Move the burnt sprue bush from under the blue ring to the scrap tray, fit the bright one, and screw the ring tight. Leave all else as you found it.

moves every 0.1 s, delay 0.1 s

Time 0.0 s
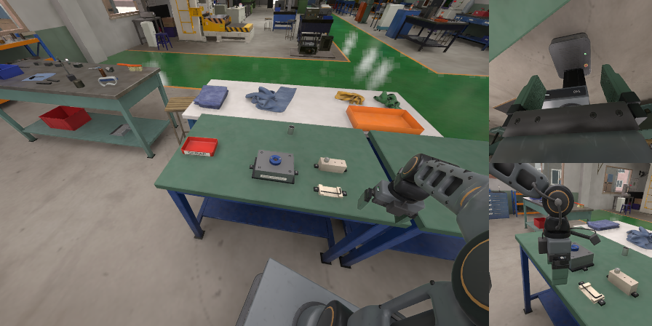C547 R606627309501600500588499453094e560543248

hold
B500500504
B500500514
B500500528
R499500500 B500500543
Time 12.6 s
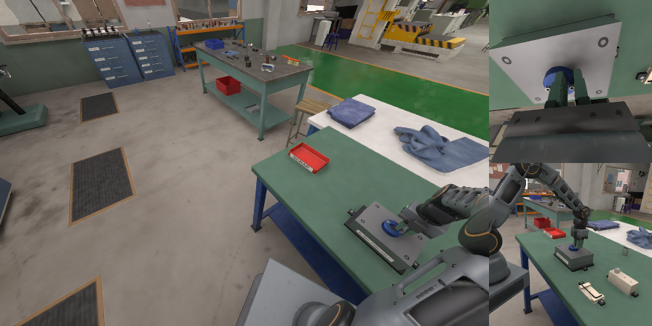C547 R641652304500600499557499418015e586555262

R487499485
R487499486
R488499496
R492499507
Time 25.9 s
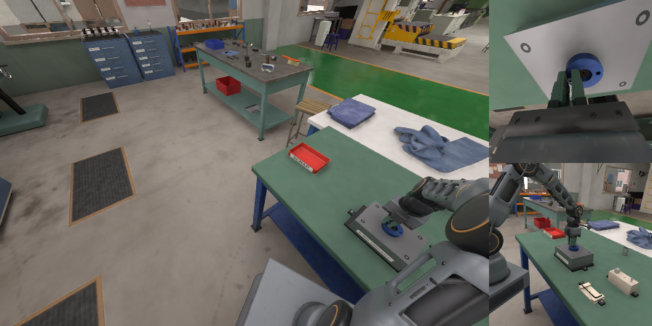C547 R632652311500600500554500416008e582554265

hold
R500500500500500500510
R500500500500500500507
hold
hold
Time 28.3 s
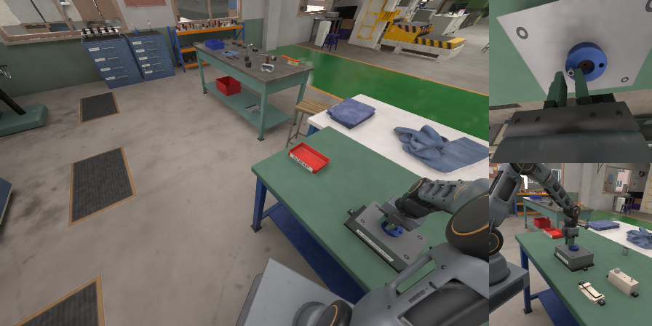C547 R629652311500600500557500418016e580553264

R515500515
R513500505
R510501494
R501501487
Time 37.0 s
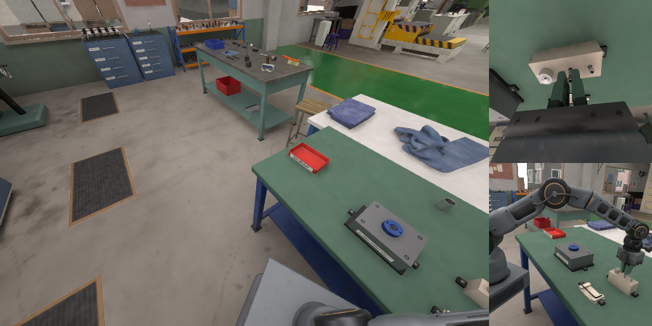C547 R694655252500600500557500418009e616577243

R500505500
R500506500
R500506500
R500505500
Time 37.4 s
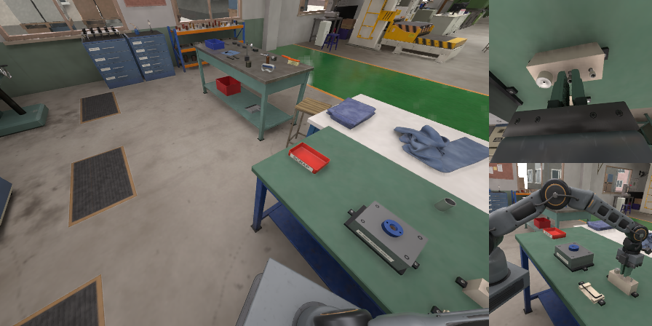C547 R694657252500600500557500418009e616578243

R500504500
hold
hold
R499501500500500500510
R499501500500500500506
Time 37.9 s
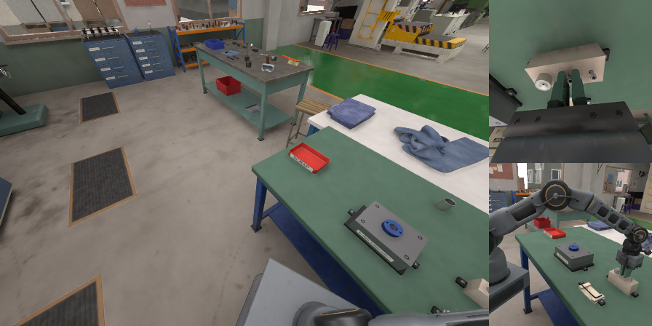C547 R694659252500600500557500418009e617579243

hold
hold
hold
hold
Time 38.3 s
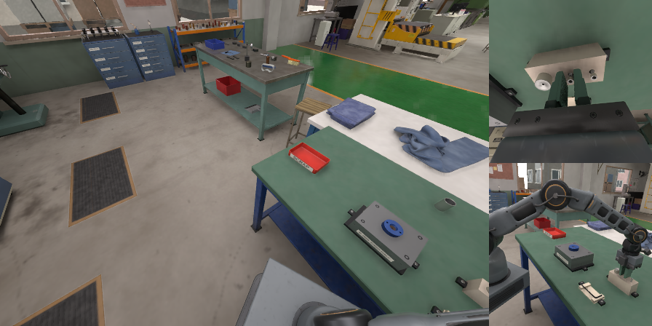C547 R694659252500600500557500418015e616578243

hold
hold
R501495500
R500490500
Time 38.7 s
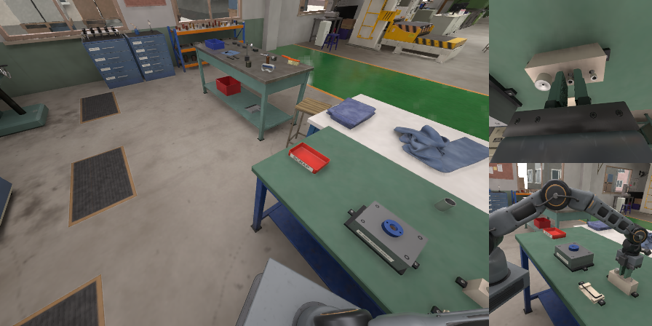C547 R694659252500600500557500418015e616578243

R500487500
R500487500
R500492500
hold
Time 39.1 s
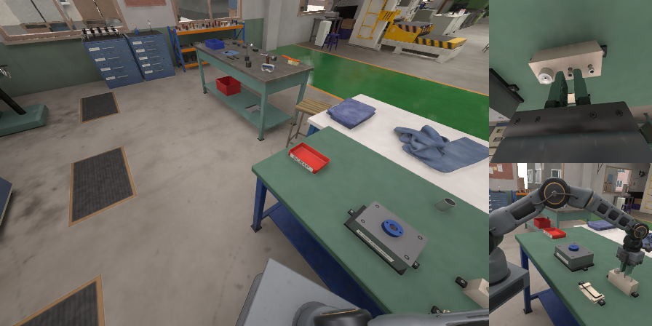C547 R694654252500600500557500418015e615577243

hold
hold
R495497506500500500540
R488494512500500500540
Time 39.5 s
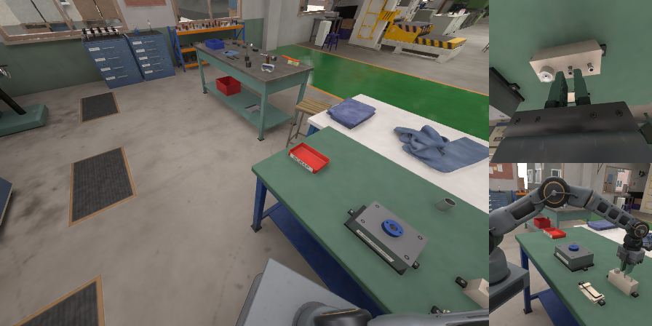C547 R694654252500600500557500418015e615576243

R478489521500500500540
R470486528500500500540
R465484533500500500540
R462483535500500500534
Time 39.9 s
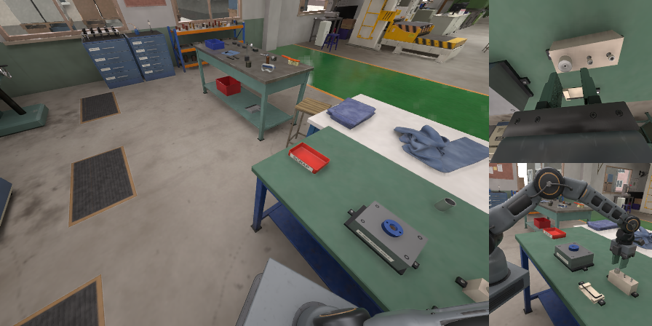C547 R685650260500600500557500418038e609569246

R461485536
R461489537
R461493537
R460496537500500501500
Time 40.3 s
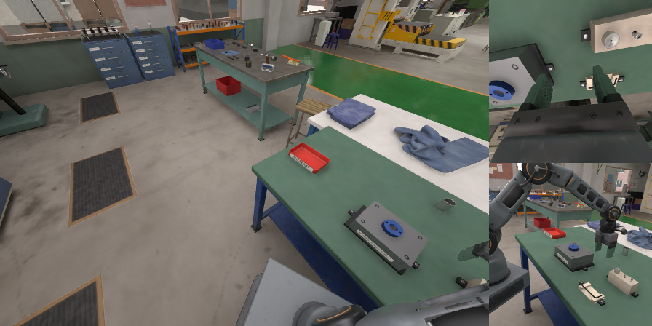C547 R669644276501600500557499418072e597559251

R460499537
R461500537
R462501536
R464503534
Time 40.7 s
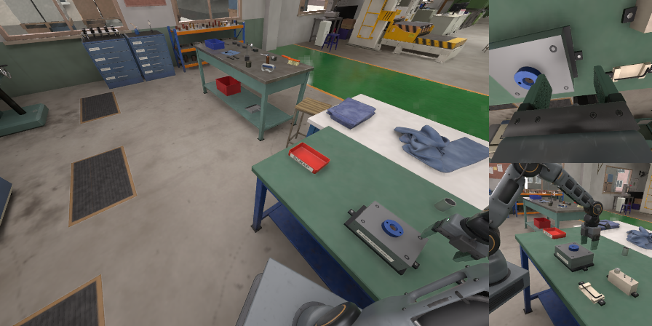C547 R652643291501600500557499418072e587554256

R469506529
R474509524
R481513517
R488516511
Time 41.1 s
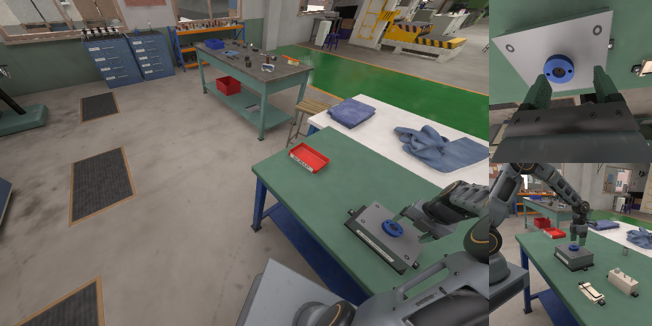C547 R638646304500600500557499418072e582552260

R494519505
R498519502
R500515500
R500510500
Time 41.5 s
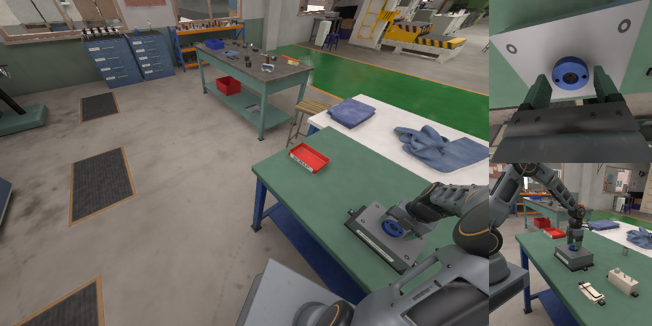C547 R635653307500600500557500418072e583554263

R500505500
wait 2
R500500499500500500460
R500500500500500500460
R500500500500500500460
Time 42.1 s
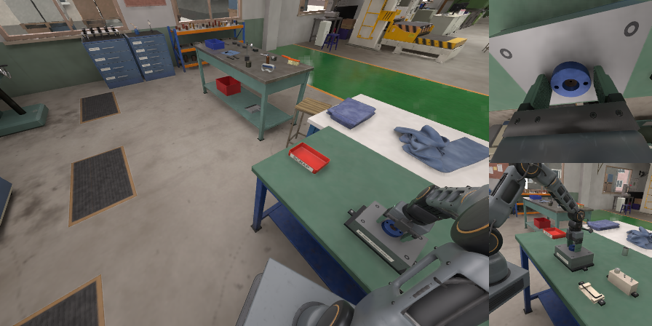C547 R635656307500600500557500418072e584555264

hold
hold
R500500500500500500460
R500500500500500500490
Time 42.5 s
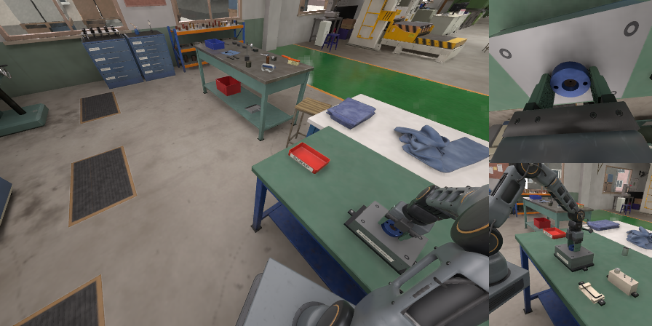C547 R635656307500600500557500418059e584555264

R500500500500500500490
R500500500500500500490
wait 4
R500496500
R500492500
R501485500
R501481498
